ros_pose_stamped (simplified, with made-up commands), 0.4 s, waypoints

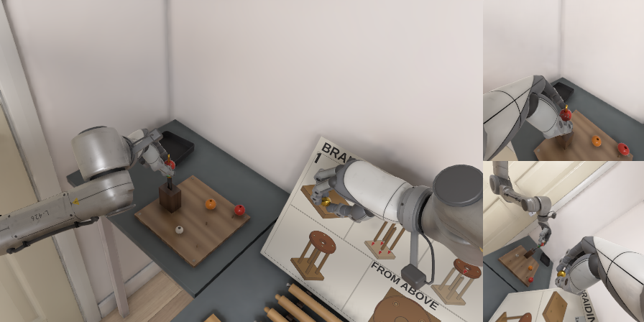R 601 -293 271, 41 34 -85, 21 87 45, 8, tips 17 39 134, 25 64 135, 7 63 135, -11 47 60. L 677 56 148, 39 -44 -81, -75 -67 0, 15, tips 15 -29 134, 17 -74 136, 7 -47 80, -11 -44 71. Base. Camera 128 -263 737, 72 20 -67, 35 -93 10
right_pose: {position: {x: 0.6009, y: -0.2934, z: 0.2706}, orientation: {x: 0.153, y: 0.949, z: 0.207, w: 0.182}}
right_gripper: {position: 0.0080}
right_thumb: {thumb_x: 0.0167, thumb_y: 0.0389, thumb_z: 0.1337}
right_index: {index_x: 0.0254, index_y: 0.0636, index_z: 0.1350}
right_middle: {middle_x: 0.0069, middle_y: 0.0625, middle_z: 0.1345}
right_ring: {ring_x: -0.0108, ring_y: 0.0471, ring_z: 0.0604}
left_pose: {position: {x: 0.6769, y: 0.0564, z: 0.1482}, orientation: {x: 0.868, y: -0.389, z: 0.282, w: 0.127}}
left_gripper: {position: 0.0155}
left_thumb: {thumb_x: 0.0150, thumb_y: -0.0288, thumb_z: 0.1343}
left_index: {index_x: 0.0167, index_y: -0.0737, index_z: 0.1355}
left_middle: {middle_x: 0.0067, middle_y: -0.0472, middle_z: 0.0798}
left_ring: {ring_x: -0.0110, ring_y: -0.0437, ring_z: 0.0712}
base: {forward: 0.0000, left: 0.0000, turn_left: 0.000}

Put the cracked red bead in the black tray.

right_pose: {position: {x: 0.6000, y: -0.2940, z: 0.2699}, orientation: {x: 0.148, y: 0.950, z: 0.209, w: 0.179}}
right_gripper: {position: 0.0000}
right_thumb: {thumb_x: 0.0165, thumb_y: 0.0464, thumb_z: 0.1312}
right_index: {index_x: 0.0241, index_y: 0.0575, index_z: 0.1331}
right_middle: {middle_x: 0.0068, middle_y: 0.0597, middle_z: 0.1336}
right_ring: {ring_x: -0.0108, ring_y: 0.0471, ring_z: 0.0603}
left_pose: {position: {x: 0.6759, y: 0.0565, z: 0.1486}, orientation: {x: 0.868, y: -0.389, z: 0.282, w: 0.127}}
left_gripper: {position: 0.0097}
left_thumb: {thumb_x: 0.0153, thumb_y: -0.0316, thumb_z: 0.1344}
left_index: {index_x: 0.0167, index_y: -0.0696, index_z: 0.1357}
left_middle: {middle_x: 0.0066, middle_y: -0.0474, middle_z: 0.0800}
left_ring: {ring_x: -0.0110, ring_y: -0.0437, ring_z: 0.0713}
base: {forward: 0.0001, left: 0.0000, turn_left: 0.000}
